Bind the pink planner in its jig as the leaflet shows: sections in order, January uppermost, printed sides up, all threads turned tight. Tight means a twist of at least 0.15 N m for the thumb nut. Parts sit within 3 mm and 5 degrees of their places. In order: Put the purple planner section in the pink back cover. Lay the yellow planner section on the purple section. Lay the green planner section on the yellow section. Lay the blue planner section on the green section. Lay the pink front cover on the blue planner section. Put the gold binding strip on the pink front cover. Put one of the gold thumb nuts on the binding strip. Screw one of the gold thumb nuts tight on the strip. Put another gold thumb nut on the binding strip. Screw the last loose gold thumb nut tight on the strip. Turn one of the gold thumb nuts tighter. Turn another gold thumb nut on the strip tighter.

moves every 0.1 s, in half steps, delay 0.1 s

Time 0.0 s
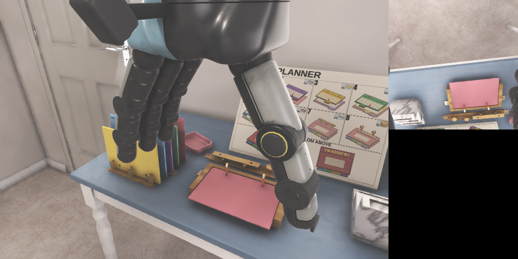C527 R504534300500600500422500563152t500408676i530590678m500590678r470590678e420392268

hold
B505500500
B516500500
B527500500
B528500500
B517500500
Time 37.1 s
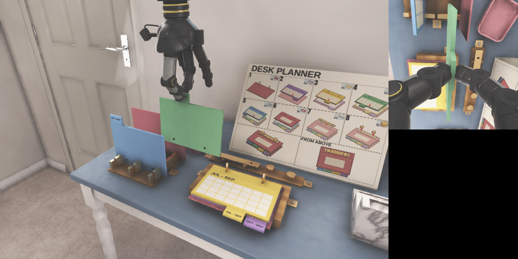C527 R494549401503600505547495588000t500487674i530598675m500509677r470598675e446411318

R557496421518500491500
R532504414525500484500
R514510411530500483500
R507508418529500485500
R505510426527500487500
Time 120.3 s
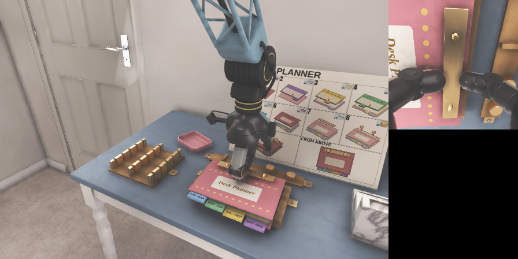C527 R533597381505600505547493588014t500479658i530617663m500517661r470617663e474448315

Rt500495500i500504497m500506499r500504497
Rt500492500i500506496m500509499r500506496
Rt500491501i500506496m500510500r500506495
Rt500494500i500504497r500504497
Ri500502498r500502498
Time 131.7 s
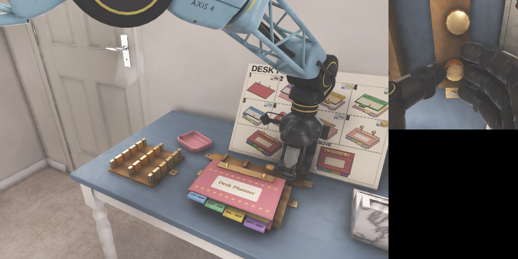C527 R567603390500600500555500584020t500480674i530516676m500523678r470517676e481486329

Rt500507498
hold
R500496500t500506498
R500484500m500490497
R500470500500494500500t500504499i500501500m500491498r500501500
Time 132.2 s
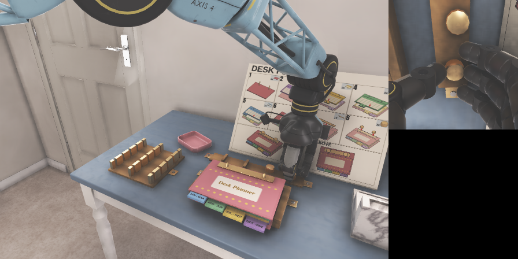C527 R567603390500600500555500584020t500480675i530515676m500523678r470516676e481486329

R498448500500474500500
R496434499500452500500e502460476
R488430500500426500500t500503499
R474444497500408500500i500501501m500492498r500501501
R456460498500396502500
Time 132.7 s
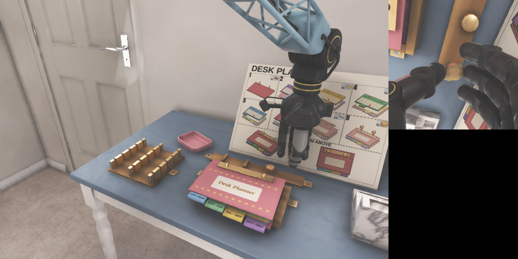C527 R566591390500600500526500597020t500479675i530515676m500522679r470517676e481477324

R440478497500392502500
R432490496500390500500t500503499i500501500m500494498e501454451
R430492495500390500500t500502500r500501500e501460449
R430492495500388500500e501466451
R427492497500388502500t500502500e502476454
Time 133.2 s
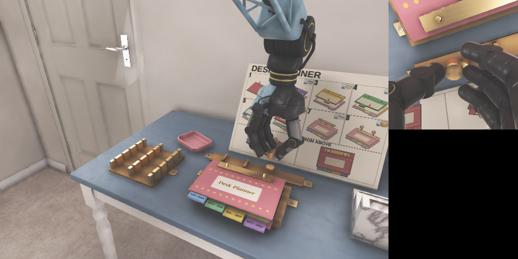C527 R549584389501600500428500570021t500478676i530517677m500522679r470519677e481464313

R427494497500388502500e502482454
R430492495500390500500e502482456
R428494495500390500500i500501500e502486458
R428492495500390502500t500502499m500496498e501490460
R436494496500400502500e502496466
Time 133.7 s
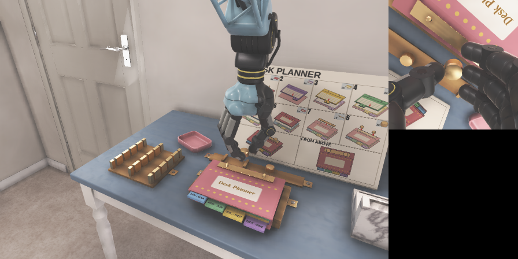C527 R531583388501600500403501477021t500477676i530517677m500521679r470519677e481457301

R454494498500426500500m500495498e502498476
R472498497500456500500t500504499i500499500m500495499
R488500500500480502500t500506498m500494499r500499500
R498500500t500507498i500498500
Rt500506498
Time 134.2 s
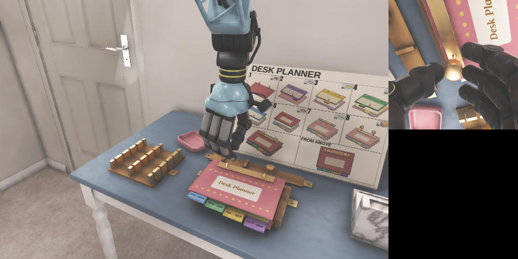C527 R522582387500600500424500435021t500478676i530517677m500521678r470519677e481456295

hold
R500504498t500503499i500501500m500495498
R498514498t500502499r500501500
R499522496t500501500m500495499
R498524498i500501501
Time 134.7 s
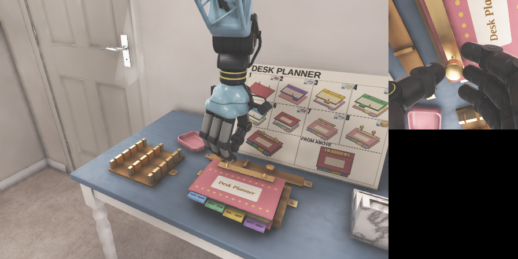C527 R522584387500600500424500435021t500478676i530517677m500522679r470519677e481457295

R500520498m500494498
R500514500t500503499m500495498
R498508502t500503499
Rt500502499m500497499
Rr500501500
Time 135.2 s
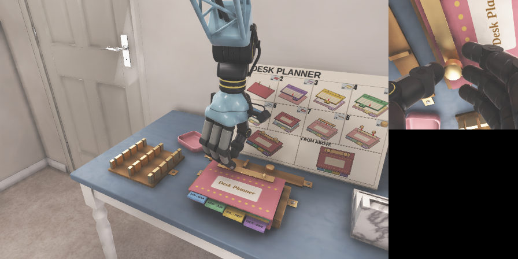C527 R522588387500600500424500435021t500477676i530518678m500521678r470519677e482459296

hold
hold
R500502500t500503499m500496499
R502504500t500504499m500495499r500499500
R502504500i500499499
R500504500
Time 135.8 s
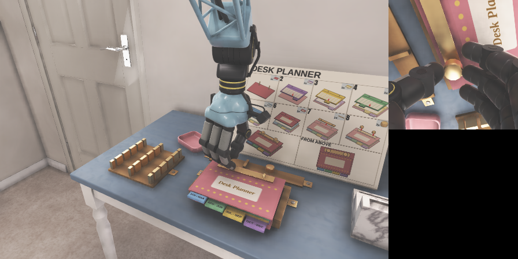C527 R522588387500600500424500435021t500477676i530518678m500521679r470520677e482460296

R498506500m500496499
R500508500t500503499i500501500
R500506500
R500504500t500502499
R500502500r500501500
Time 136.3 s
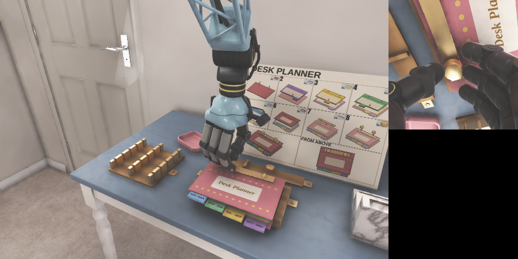C527 R522590387500600500424500435021t500477676i530517677m500521679r470519677e482461297

hold
Rt500503499m500495498
Ri500499500r500499500
R500500500500504500500t500506499i500498500m500493498r500498500
R500500500500520500500t500510496i500496499m500491497r500495499
R500502500500540500500t500515494i500494498m500489496r500494498
R500502500500564500500t500513495i500496498e484464534
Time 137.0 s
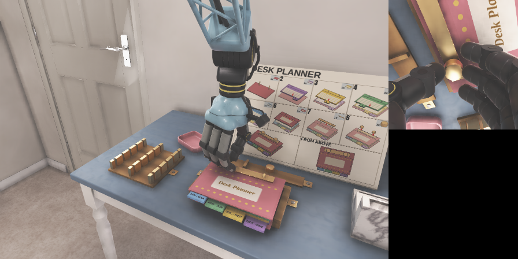C527 R522590387500600500420500439020t500478676i530516677m500521679r470518677e482460297

R498502498500582500500t500511496
R498500500500592500500t500509497r500500501
R498502498500594500500i500501501r500501501
R500502500500594500500t500508498m500488497
R498502500500594500500t500507498m500489497
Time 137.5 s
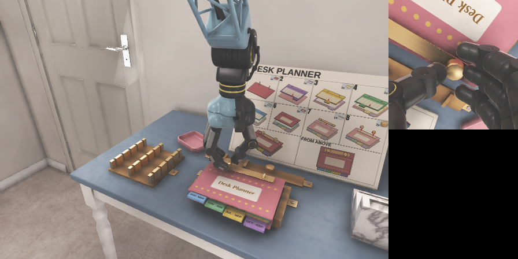C527 R522590387500600500400500506019t500480675i530512675m500522678r470514676e478452306

R498502500500596502500
R500504500500596502500t500506498i500501500m500491497r500501500e484482534
R500504500500598500500t500505498r500502500
R498502500500600500500t500504499m500492498
R498502500500602500500i500501500
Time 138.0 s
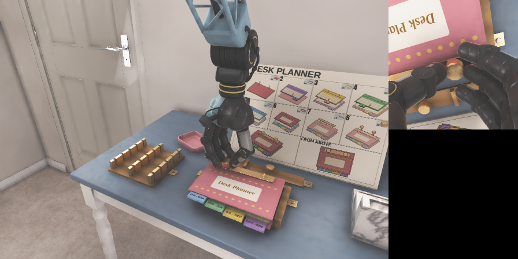C527 R522590387500600500439500579019t500480675i530514676m500523679r470515677e473445314

R500504500500602502500m500489497e479486539
R498504500500602502500t500506498
R500504500498602500500r500499500
R500502502498604500500i500499500
R498504502500606500500e478490541
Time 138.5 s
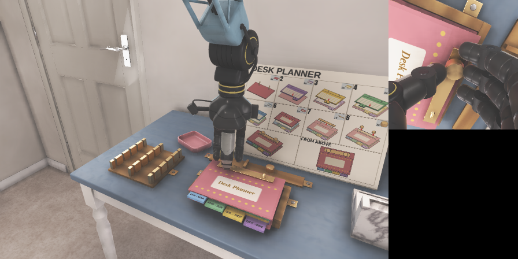C527 R521590387500600500526500597019t500480675i530515676m500522679r470516677e467440325

R500504500500606500500
R500504500500606500500
R498504502500608502500t500506498m500491497
R498504500500610502500t500505498i500501500r500501500
R498504500500610500500
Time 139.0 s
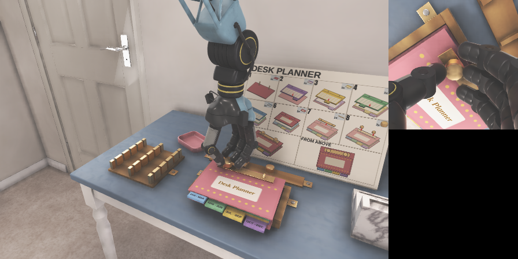C527 R521590387500600500594500535019t500480675i530514676m500522679r470515677e460437336

R498504502498610500500m500490497
R498504500498610500500t500506498m500489497
R498504500500610502500t500508498i500499500m500488497r500499500
R498504500500610502500i500498500r500498500e474506544
R498504500500610502500
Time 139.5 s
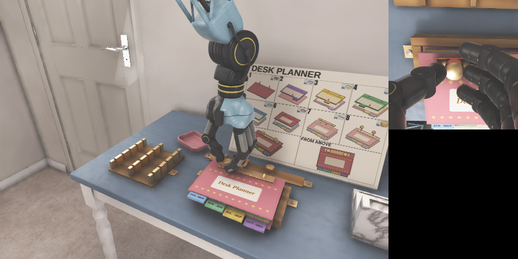C527 R522590387500600500581500441019t500480675i530515676m500522679r470516677e452437349

R498506500498608500500
R498506500498606500500t500505498i500501500m500491497r500501500
R498506500498606502500t500504499i500502501m500492498r500502501
R498506500500606502500t500502499i500503501m500493498r500503501e474516540
R498506500500606500500
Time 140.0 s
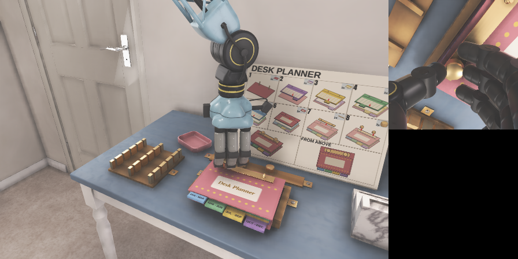C527 R522590387500600500497500400019t500479676i530514677m500522679r470515677e445439360

R498506500498606500500
R498506500498592502500m500492497
R498506502500554502500t500505499m500491498
Rt500506498i500499499m500490497r500499499
R498504500500502500500
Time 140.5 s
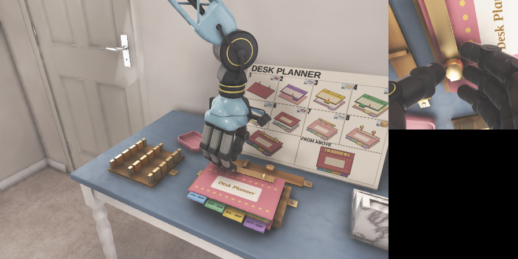C527 R522590387500600500426500433020t500479676i530516677m500522679r470517677e439443369

hold
hold
Rt500504499m500493498
R498506502500496502500t500501500m500498500
R496506501500494502500t500499500i500501500m500501500r500501500
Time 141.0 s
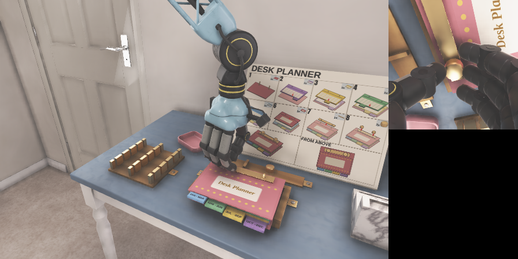C527 R522590387500600500425500434019t500479675i530514676m500522679r470516676e438443369

R496506499500486500500
R496504499500466500500t500499500i500502500m500501500r500502500
R498502500500442500500t500499500i500502500r500502500
R498502500500418500500t500496499i500504500m500504499r500505500
R498500502500402500500t500492500i500510501m500507499r500509501
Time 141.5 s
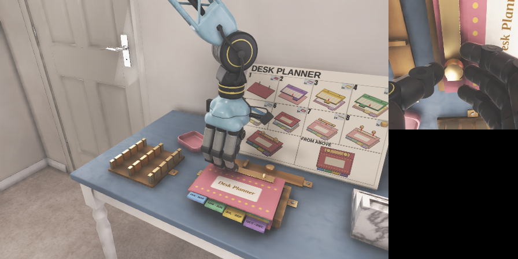C527 R522591387500600500448500415024t500477676i530516676m500524679r470518677e440442367

R498500500500396500500t500489499i500512501r500510501e531484455
R500500500500396500500t500493500i500510501m500504500r500508501
R500500500500394500500t500497500m500501500
R500498502500392500500
R498498500502392500500
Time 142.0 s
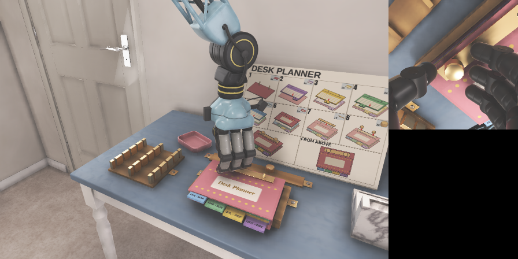C527 R521591387500600499538499408039t500468675i530529677m500530678r470528678e447438357

R500498498502392500500
R500500498500392500500
R498500500500390500500e534498449
R498500498500390500500
R501498496500392500500
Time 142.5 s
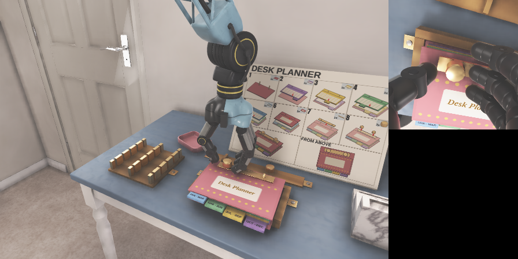C527 R521591387500600500598500480039t500468675i530529678m500530678r470529678e454437345

R500500498500392502500
R500500500500392502500
R503500496502390500500
R500500498502392500500
R500500498500394500500e532514449
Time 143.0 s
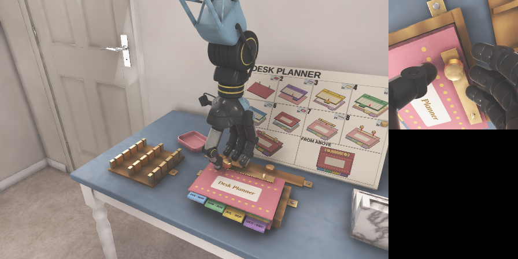C527 R521591387500600500571500571039t500468675i530529678m500530678r470529678e462438333

R502500500500396500500
R502498498500396500500
R500500500500396500500
R500500500500396500500
R502500500500398500500
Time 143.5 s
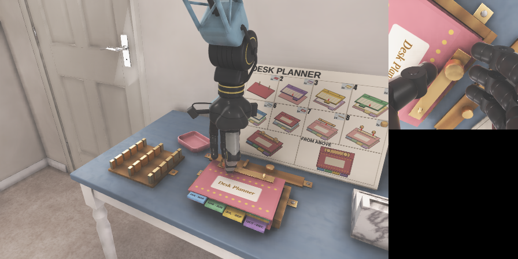C527 R521591387500600500485500599039t500468675i530529678m500530678r470529678e469442321

R502500500500402500500
R502500500500404500500e524526458
R502500500500404500500
R500500500502404500500
R500500502500404500500
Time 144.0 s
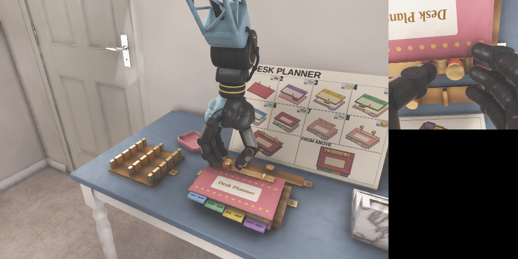C527 R522591387500600499414500551039t500468675i530529678m500530678r470529678e475448311

R500500500500404500500
R500500500500406500500
R500500500500408500500e518530467
R498500502500408500500e521538463
R500502500500408500500e525552452
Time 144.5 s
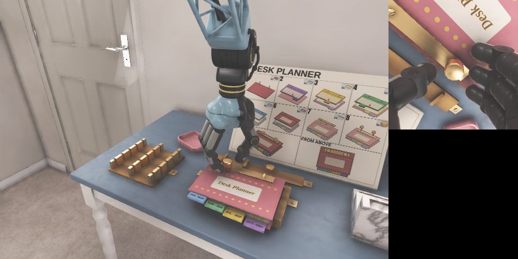C527 R522590387500600500403500477039t500468675i530529678m500530678r470529678e479454303

R500500500500418500500
R500500500502452500500
hold
hold
hold
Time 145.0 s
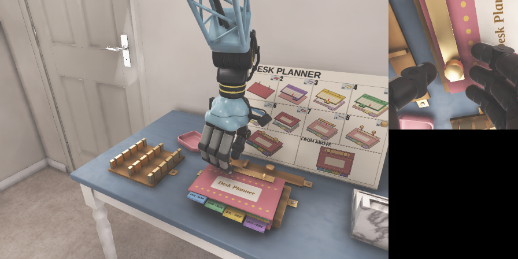C527 R522591387500600500429500430039t500468675i530529678m500530678r470529678e483462296

Rt500502501i500499501m500497500r500499501
R498502502t500505501i500495501m500494500r500495501
Rt500508500i500492500m500491500r500492500
R500502500500502500500t500511500i500493500m500495500r500494500
R500500500500504500500t500506500i500494500m500495500r500494500
R500498500500508500500t500505500i500495500m500499500r500495500
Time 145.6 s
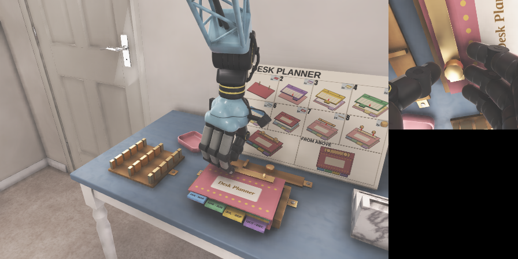C527 R522591387500600500429500430028t500473676i530524678m500524678r470524678e483462296

R500500500500522500500t500504498i500498499m500496499r500498499
R500500500500540500500t500513494i500495497m500492497r500495497e497492508
R498500500498564500500t500519491i500492496m500488495r500492496e488474522
R498500498500580500500t500517493i500494498m500488496e478454541
R500498500500590500500t500518493i500494498m500485495r500493498
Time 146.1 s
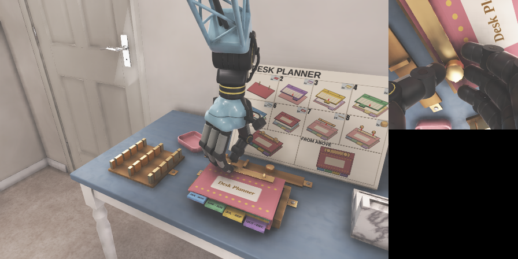C527 R522591387500600500412500453020t500480675i530516676m500523678r470516676e482460299

R498498500500592500500m500483495
R498500500500594500500t500515494
R496500499500596500500t500513495i500499500e484476530
R496500501500596502500t500511496i500500501r500501501
R498500502500598502500t500510496i500501501m500483495
